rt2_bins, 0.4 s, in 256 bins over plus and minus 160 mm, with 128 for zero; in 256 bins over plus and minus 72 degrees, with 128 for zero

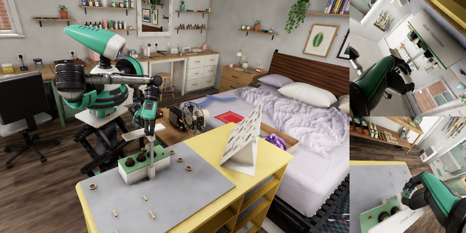R 477 -187 1089, 1 2 -100, 30 -95 -2, 18, tips 15 29 125, 24 61 126, 6 62 125, -10 43 56, -22 42 51. L 362 -37 996, 100 -4 -1, 4 100 0, 30, tips 15 -24 124, 23 -70 125, 6 -70 126, -10 -40 66, -21 -39 60. Base. Camera 901 -813 1583, -39 78 -48, 88 47 6

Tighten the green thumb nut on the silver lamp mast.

0 128 128 128 128 129 67 248 128 128 128 128 128 128 128 128 128 128 128 128 128 128 128 128 128 128 128 128 128 174 128 128 128 128 128 128 128 128 128 128 128 128 128 128 128 128 128 128
